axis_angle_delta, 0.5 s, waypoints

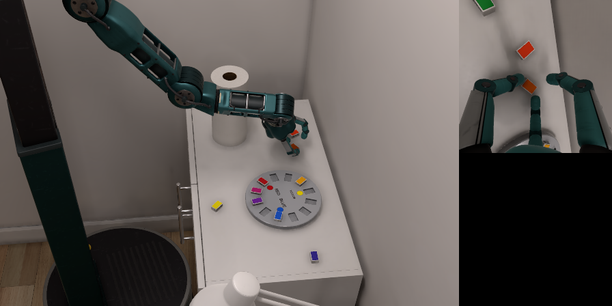R 604 -119 33, 54 3 -84, 48 -83 28, 44, tips 0 -31 152, 26 15 153, -26 15 153. Base. Camera -79 -1288 1255, 27 67 -69, 93 -37 0

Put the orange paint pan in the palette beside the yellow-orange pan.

position: 0.6 0.0 -1.0; rotation: -0.65 -0.35 -0.67 0.1; gripper: 4.4; thumb: 0.0 0.1 0.0; index: 0.0 0.0 0.0; middle: 0.2 -0.1 0.0
base: 0.1 0.0 -0.1
